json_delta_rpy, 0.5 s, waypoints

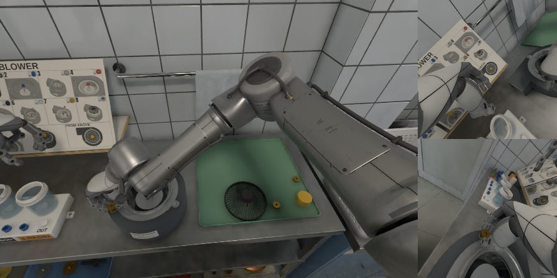R 453 258 114, -1 -1 -100, 13 99 -1, 16, tips 16 34 134, 26 67 136, 7 66 136, -11 47 60. L 530 438 279, 0 0 -100, -94 34 0, 40, tips 14 -22 134, 25 -79 135, 7 -79 135, -11 -43 71. Base. Camera 138 -3 665, 72 -7 -69, -9 -100 0

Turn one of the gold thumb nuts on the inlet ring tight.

{"right": {"position": {"x": -0.9, "y": -1.5, "z": 0.2}, "rotation": {"roll": 0.2, "pitch": -0.5, "yaw": -60.1}, "grip": 0.01, "thumb": {"thumb_x": -1.0, "thumb_y": 14.0, "thumb_z": -4.0}, "index": {"index_x": -1.5, "index_y": -10.0, "index_z": -3.0}, "middle": {"middle_x": 0.0, "middle_y": -10.1, "middle_z": -4.0}, "ring": {"ring_x": 0.0, "ring_y": -0.6, "ring_z": 0.1}}, "left": {"position": {"x": -0.2, "y": -0.3, "z": -0.5}, "thumb": {"thumb_x": 0.4, "thumb_y": 0.0, "thumb_z": -0.2}, "middle": {"middle_x": 0.0, "middle_y": 0.1, "middle_z": 0.0}, "ring": {"ring_x": 0.0, "ring_y": -0.8, "ring_z": -0.8}}, "base": {"forward": -0.2, "left": 0.0, "turn_left": 0.0}}
